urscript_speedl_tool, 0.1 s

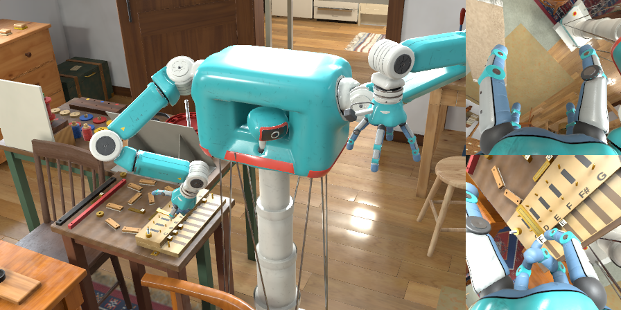R -255 1056 1445, -45 86 25, 75 52 -41, 67, tips 0 -97 106, 11 0 123, 0 -17 79, -12 0 123. L 298 603 1023, 0 100 -1, -90 1 44, 126, tips 0 73 123, 73 0 123, 0 -73 123, -73 0 123. Base. Camera 1162, -3 50 86, 100 6 0

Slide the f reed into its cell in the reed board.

speedl(in_tool([0.165, 0.141, -0.065, 0.14, -0.07, -0.07]), a=5) # right
rq_move(120) # right
set_thumb([0.000, 0.000, 0.000]) # right
set_index([0.000, 0.000, 0.000]) # right
set_middle([0.000, 0.000, 0.000]) # right
set_ring([0.000, 0.000, 0.000]) # right
speedl(in_tool([0.000, 0.000, 0.000, 0.00, 0.00, 0.00]), a=5) # left
rq_move(0) # left
set_thumb([0.000, 0.000, 0.000]) # left
set_index([0.000, 0.000, 0.000]) # left
set_middle([0.000, 0.000, 0.000]) # left
set_ring([0.000, 0.000, 0.000]) # left
set_base([0.000, 0.000, 0.00])
